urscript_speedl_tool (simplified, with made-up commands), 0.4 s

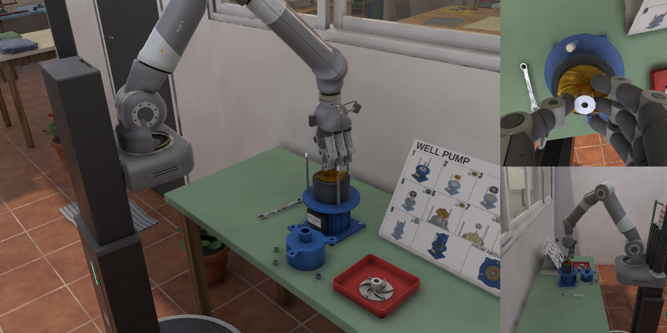R 181 661 1307, 0 100 0, 42 0 -91, 22, tips 0 -22 176, 30 17 177, 0 23 178, -30 20 177. Camera 891, -4 45 89, 100 8 0

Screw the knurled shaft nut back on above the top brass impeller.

speedl(in_tool([0.001, 0.000, -0.001, 0.00, 0.00, 0.00]), a=5)
rq_move(245)
set_thumb([0.000, 0.051, -0.024])
set_index([0.000, -0.028, -0.010])
set_middle([0.000, -0.031, -0.012])
set_ring([0.000, -0.029, -0.010])
